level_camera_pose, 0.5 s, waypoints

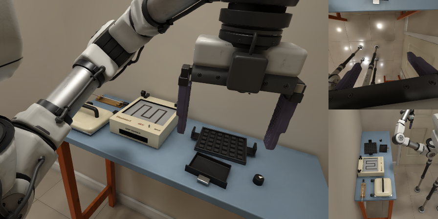R 98 153 231, 2 100 0, 98 -2 -22, 110. Base. Camera 471, 4 48 88, 100 -8 0
R524538308502600500598498478110 B500500500

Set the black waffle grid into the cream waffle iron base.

R537547334504600509597498475031
